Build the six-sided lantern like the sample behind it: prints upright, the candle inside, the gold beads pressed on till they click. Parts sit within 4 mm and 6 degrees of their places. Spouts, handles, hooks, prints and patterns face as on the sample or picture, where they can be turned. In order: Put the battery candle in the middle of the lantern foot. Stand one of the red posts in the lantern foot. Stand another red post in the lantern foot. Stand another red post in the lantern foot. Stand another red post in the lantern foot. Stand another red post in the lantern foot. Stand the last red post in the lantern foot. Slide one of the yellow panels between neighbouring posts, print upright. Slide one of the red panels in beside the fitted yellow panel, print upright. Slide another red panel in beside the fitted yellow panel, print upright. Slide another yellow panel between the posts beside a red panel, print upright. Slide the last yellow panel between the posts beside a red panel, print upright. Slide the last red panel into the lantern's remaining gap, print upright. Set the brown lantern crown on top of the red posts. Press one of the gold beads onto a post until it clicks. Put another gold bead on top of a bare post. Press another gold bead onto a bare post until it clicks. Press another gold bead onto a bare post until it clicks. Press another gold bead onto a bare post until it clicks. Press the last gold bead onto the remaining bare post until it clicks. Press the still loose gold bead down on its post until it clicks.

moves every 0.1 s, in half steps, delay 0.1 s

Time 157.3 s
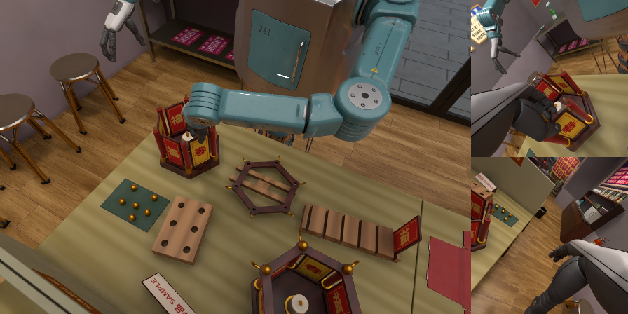C553 R416619442500600500435500424096t515488623i524605624m506606625e441551530 L479634368499600499551499414018t515470624i524436625m506436625e559582338

L569478449501486498500
L584496437500484500500
L589504435502484501500e601498476
L589508435503486499500e600496485
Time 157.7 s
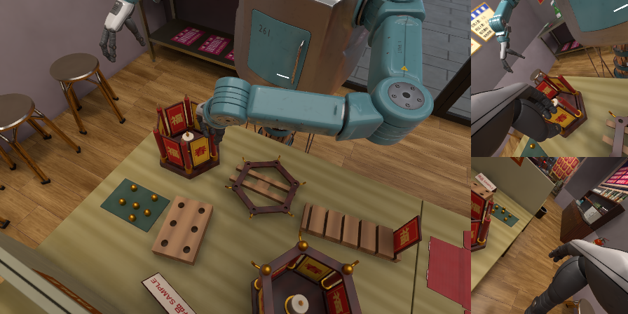C553 R416619442500600500435500424096t515488623i524605624m506606625e441551530 L493629357499600498558499419018t515470624i524436625m506436626e579580332

L587508434501486498500e595496492
L589506435500484500500e591498499
L590506437500484500500e591496505
L592506438501486498500e589492511
